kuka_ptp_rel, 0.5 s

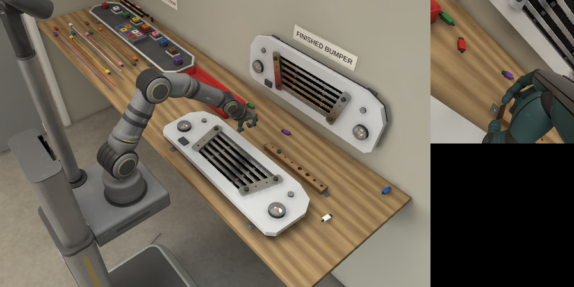R joints -5 32 -12 97 14 15 -8, 591 -32 101, -1 0 -100, 99 -13 -1, 16, tips 14 19 91, 15 60 92, 5 36 62. Torso joints 573. Base. Camera -222 -863 1162, 44 56 -70, 79 -62 0

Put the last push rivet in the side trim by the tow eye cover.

PTP_REL {A1 18.03, A2 13.29, A3 10.41, A4 -22.73, A5 1.80, A6 11.95, A7 -17.31}
GRIP(15.8)
